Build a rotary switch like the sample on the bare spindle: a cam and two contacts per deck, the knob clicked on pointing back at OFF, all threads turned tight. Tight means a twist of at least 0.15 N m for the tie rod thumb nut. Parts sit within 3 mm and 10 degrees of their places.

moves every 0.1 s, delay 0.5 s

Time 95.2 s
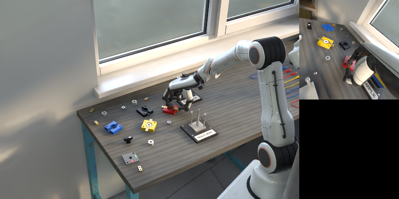C535 R527774615487599489409493541010t524543655i525584658m509564589r486561580l469559572e595653534

hold
hold
hold
Rt500506498i501495498
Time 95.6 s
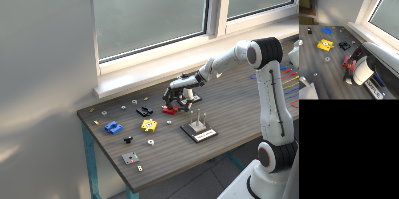C535 R527775615483596479410493542011t524542655i525584658m509564589r486561580l469559572e595656539

Rt500501500i500499500
Rt500499500i500501500
Rt500498500i500502500
Rt500497500i499503500
Rt500496500i499504500
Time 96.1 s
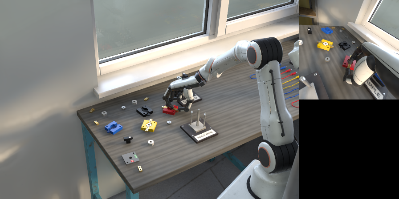C535 R527775615483596480410493542011t524542655i525584658m509564589r486561580l469559572e595656539

Rt500496499i499509499m500499506r500499502l501498504
Rt500500499m500499508r500497509l500498505
Rt500502500i500503499m500499508r500499507l501498508
Rt500503500m500500508r500499504l501498506
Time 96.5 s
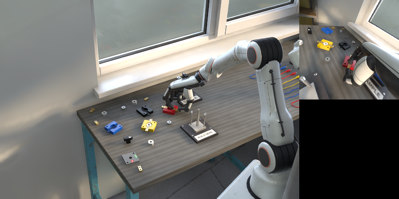C535 R527775615483596480410493542012t524541655i525585658m509564589r486561580l469559572e595656539

Rm500499508r500500503l500500504
Ri500499500r500500503l500500502
Rm500500503r500500503l501500503
Rr500500503l501500502
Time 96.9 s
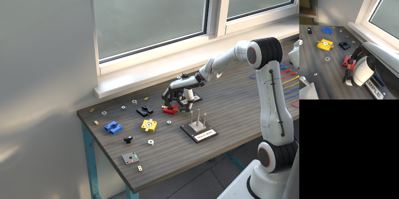C535 R527775615483596480410493542019t524538655i524594657m509563594r486559583l469557575e595656539

Rm500500501l501500502
R501496498r500499502
R501490496500501500500
R501479491500504500500r500499501l500499500
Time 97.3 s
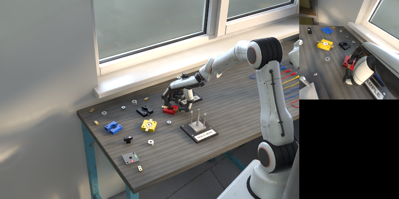C535 R527775615483596480410493542016t524540655i524593657m509562604r486558589l469556582e595656539

R501468483500507500500
R501460475500510500500
R501458471500511499500
R500462469500513499500
R499467464500515499500
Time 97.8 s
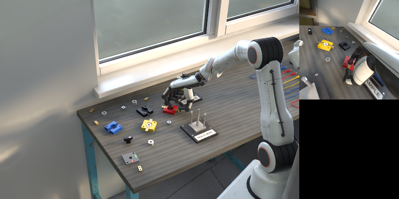C535 R527773615483596480410493543015t524541655i524593657m509562605r486557593l470556584e595655538

R498479462500516499500
R497494465499516499500
R495504467499515499500
R495506472499513499500
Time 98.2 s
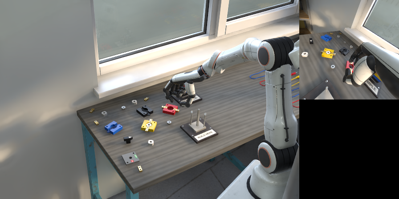C535 R528758605480596482417493555015t524541655i524593657m509562605r486557593l469555584e600646520

R496504482500509500500
R496504489500506500500
R497505490499505499500
R497504490499505499500
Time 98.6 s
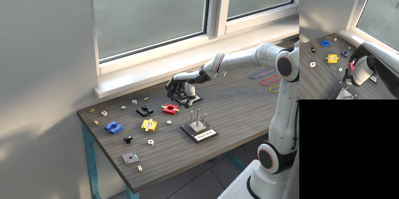C535 R527749590477597488433493574015t524541655i524593657m509562605r486557593l469555584e608642497

R497504490500506500500
R496504490500506500500
R496504490500506499500
R496504490500506500500
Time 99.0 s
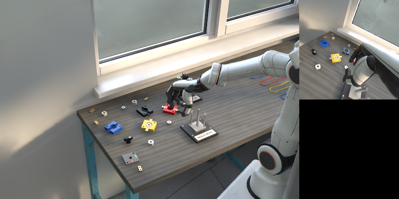C535 R524751582476597491445494583015t524541655i524593657m509562605r486557593l469555584e612642489

R496504491500505500500
R495505492499505500500
R494506492499506500500
R495506492500506500500
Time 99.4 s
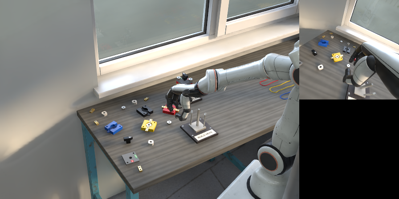C535 R523753577475597493453494588015t524541655i524593657m509562605r486557593l469555584e614642487

R495505493500505500500
R494505493500505500500
R494506493500506500500
R494505493500506500500
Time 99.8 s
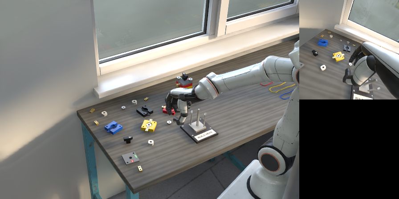C535 R521755574475597495460495591015t524541655i524593657m509562605r486557593l469555584e616642487

R495505493500505500500
R493507491500507500500
R486513486499512499500
R478517482499516499500
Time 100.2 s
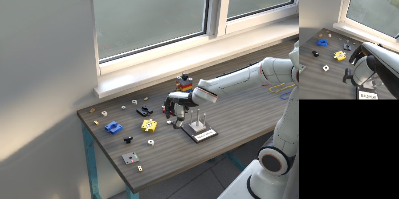C535 R518758570475597496468495595015t524541655i524593657m509562605r486557593l469555584e615642488

R475518482500517500500
R477518484500516500500
R481515488499513500500
R486510492499509500500
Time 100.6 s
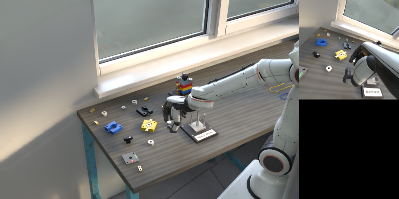C535 R515761567475597499477495597015t524541655i524593657m509562605r486557593l469555584e613642490

R492506495499505500500
R497502498500502500500
R500500499
hold
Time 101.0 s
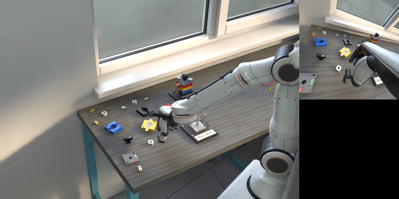C535 R505768560476597505502496600015t524541655i524593657m509562605r486557593l469555584e599642497

R501500500499500500500
hold
hold
hold
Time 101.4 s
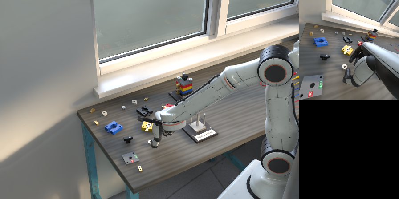C535 R501772558477597507512496599015t524541655i524593657m509562605r486557593l469555584e591644498

hold
R500499501
hold
R501499501
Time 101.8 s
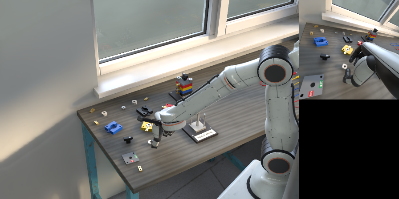C535 R501772558477597506512497599015t524541655i524593657m509562605r486557593l469555584e591644498

hold
hold
hold
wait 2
R498502500
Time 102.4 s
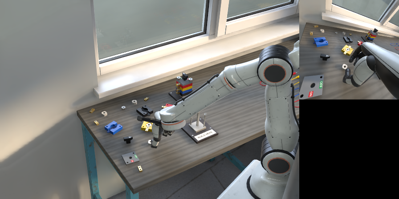C535 R501772558477597506512497599015t524541655i524593657m509562605r486557593l469555584e591644498

R494505501
R492508502
R492510501501501500500
R495508501
R498504501500500501500
hold
R501500500
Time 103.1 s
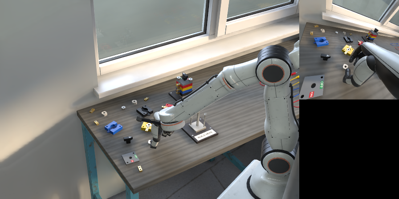C535 R500773558477597506512497599015t524541655i524593657m509562605r486557593l469555584e589644499

hold
hold
hold
hold
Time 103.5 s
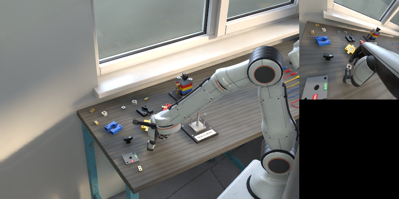C535 R497776559477597507512496599015t524541655i524593657m509562605r486557593l469555584e584645500

hold
Rt500505500i501495500
hold
Ri500495500
Rt500502500i500495500
Ri500495500
Rt500502500i501494500
Rt500503500i501494500
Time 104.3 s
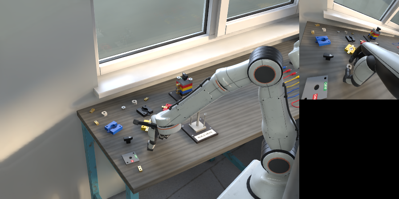C535 R497776559476597506512496599012t524543655i525590657m509562605r486557593l469555584e584645500

Rt500501499i500498498
Rt501505497i501495496m500500497r500501497l501501497
R501500500t501509496i501492495m500499495r500500496l501501496
Rt501509496m500500495r500500496
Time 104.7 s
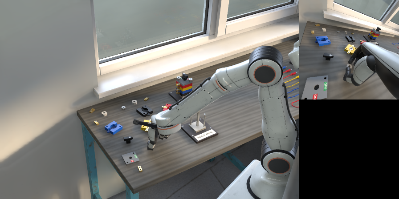C535 R497776559476597507512496599006t524546655i525585657m509562605r486557593l469555584e584645500

Rt501511496i502491496m500500495r500500496l501501496
Rm500500495r500500496
Rm500500496r500501496l501501497
Rm500500496r500501496l500501497
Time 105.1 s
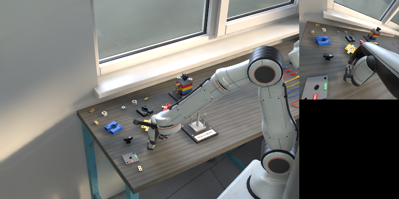C535 R497776559476597506512496599006t525545655i526583657m509562603r486558592l470556583e584645500

Ri501490495m500500496r500501496l500501497
Rm500500496r500501496l500501497
R501497501500501500500
R502493503500502500500m500502498r499502498l500501498
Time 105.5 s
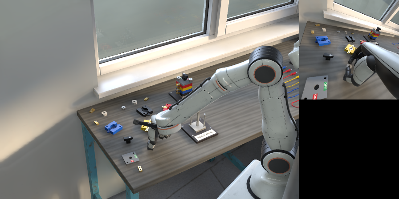C535 R497777559476597506512496599005t525546655i526584657m509561596r486557586l470557578e584645500

R505486511500506500500
R510479523500512500500
R515478535500518501500t501510495m500501499r500502499
R518483543500522501500
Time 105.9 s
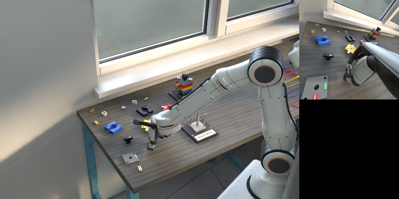C535 R497776559476597506512496599005t525546655i525584657m509562591r486559582l470558574e584645500

R520489547500525500500
R520493550501526500500
R520495550501526500500
R521496552501527500500
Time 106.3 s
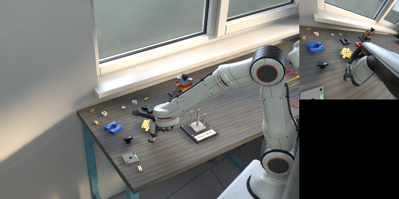C535 R500770566477597510525496597006t525546655i525584657m509563590r486560580l469559573e586645500

R519498549502526499500
R519502549502526499500
R517507544502523500500
R515512537501519500500
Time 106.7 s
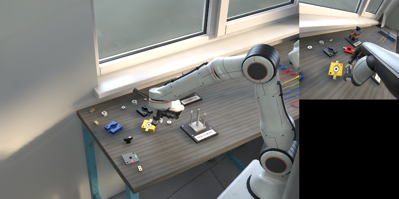C535 R508765587480597517559498581007t525546655i525584657m509564589r486561580l469559573e582647506

R511512525501513500500
R506510514502507500500
R503506505502503500500
R501503501
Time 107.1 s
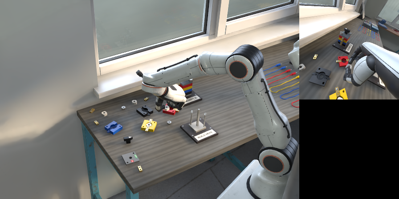C535 R517765608488597523585497553007t525546655i525584657m509564589r486561580l469559573e573653517

R500501500
hold
hold
hold
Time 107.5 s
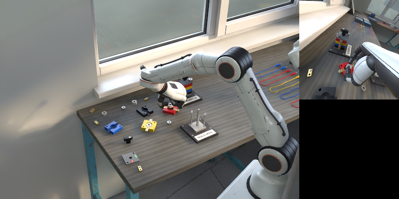C535 R521770618492596526593497538007t525546655i525584657m509564589r486561580l469559573e567660527

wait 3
R501500500499500500500
R502502500497500500500
R502504501497500500500
R501505501
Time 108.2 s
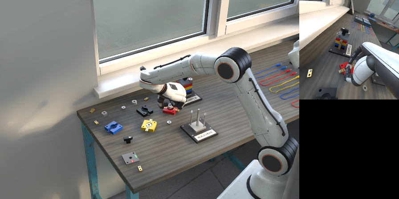C535 R521771618493596526593497537007t525546655i525584657m509564589r486561580l469559573e566661527

R501505500
R501504499
R501503499
R501502500
R501501500
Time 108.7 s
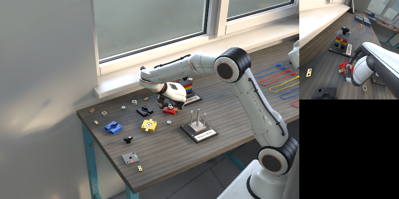C535 R521772618493597523593498537007t525546655i525584657m509564589r486561580l469559573e566662528

hold
hold
Rt500508496i501493497
Rt500503499i500498499
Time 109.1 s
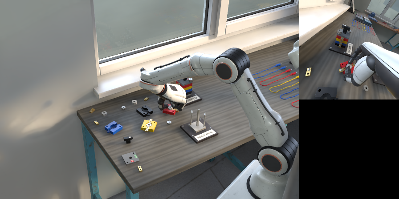C535 R521774618493597523593498537007t525546655i525584657m509564589r486561580l469559573e565662529

Rt500499500i500501500
Rt500498500
Rt500497500i500502500
Rt500495500i499507500m500499505r500498503l501498503
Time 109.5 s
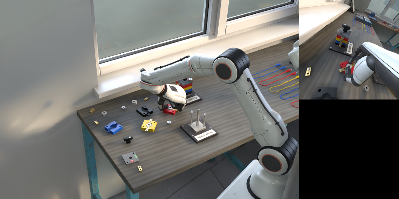C535 R521775618493597523593498537007t525546655i525584657m509564589r486561580l469559573e565662529

Rt500498500m500499508r500497505l501496504
Rm500499508r500495506l501498507
Rm500500508r500498508l500499505
Ri500500499m500499507
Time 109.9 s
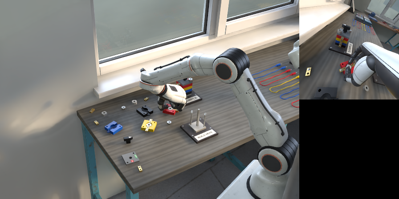C535 R521774618493597523593498537008t525545655i525584657m509564589r486561580l469559573e565662529

Rm500499506r500501505l500500502
Rm499500503r500500503l501500502
Ri500499500m499500502r500500503l501500502
Rm500500501l501500503
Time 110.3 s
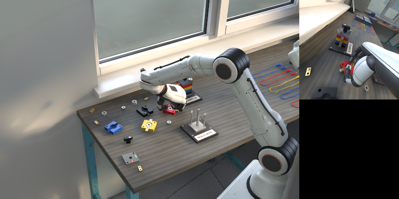C535 R521774618493597523593498537014t525542655i524591657m509563598r486557586l470556578e565662529

hold
R500498499t500498499i500502500
R499494496500499500500
R498488491500496500500
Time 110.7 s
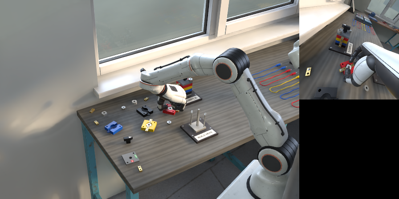C535 R521774618493597523593498537013t525542655i524591656m509562605r486557593l470556582e565662529

R494482479499491500500
R490479466498486499500
R486483456498482499500
R485491452498479499500
R484496449498478499500
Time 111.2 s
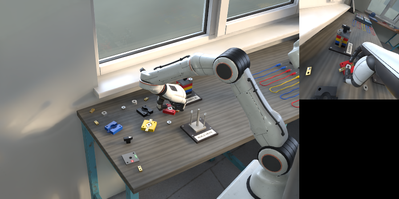C535 R521773617492597523592498539015t525541654i525593657m509562605r486557594l470556584e566662529

R485499451498479498500
R485500451497479498500
R484500450497478499500
R484499450497478499500
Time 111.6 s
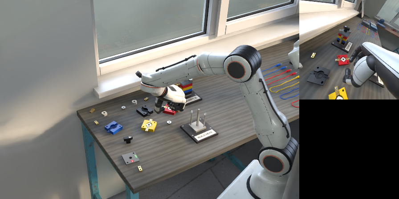C535 R515766602489598519581498559016t525540654i525593657m509562605r486557594l470556584e572654519

R484499449497478498500
R484500451498478498500
R483500450498478498500
R483500451498478498500
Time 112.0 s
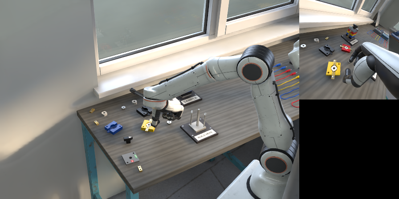C535 R508766580487598513558497581016t525540654i525593657m509562605r486557594l470556584e579648507

R483500450498478498500
R484502452498479498500
R483504454498479498500
R486509461498482499500
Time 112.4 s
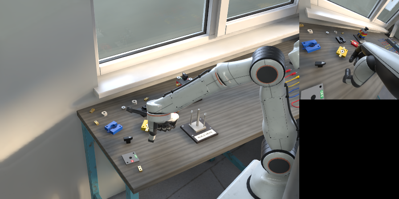C535 R501766557487599507528497596016t525540654i525593657m509562605r486557594l470556584e586645499

R489512468498486499500
R492511476498489499500
R494508484499493500500
R497504492499496500500
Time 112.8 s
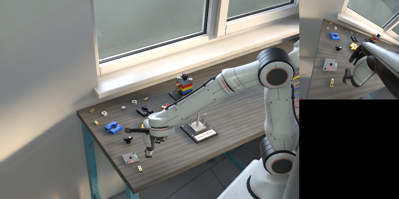C535 R493767535490599502496497600016t525540654i525593657m509562605r486557594l470556584e589644495

R499502496
R500500499499499501500
hold
hold
